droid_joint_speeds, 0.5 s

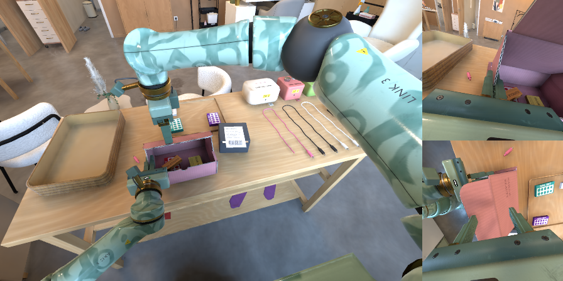R joints 108 5 -104 73 132 -96 3, 519 9 235, 5 0 -100, 100 3 5, 70. L joints 26 21 -60 102 -29 -72 99, 534 87 98, 98 0 -18, -1 -100 -2, 2. Torso joints 362. Base. Head -15 47. Camera 134 -20 579, 66 -17 -73, -26 -97 0

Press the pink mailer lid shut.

[-0.21, -0.11, -0.01, -0.30, 0.00, -0.03, -0.18, 0.36, 0.00, 0.00, 0.00, 0.00, 0.00, 0.00, 0.00, 1.00, -0.001, 0.000, 0.000, 0.000, 0.00, 0.00]
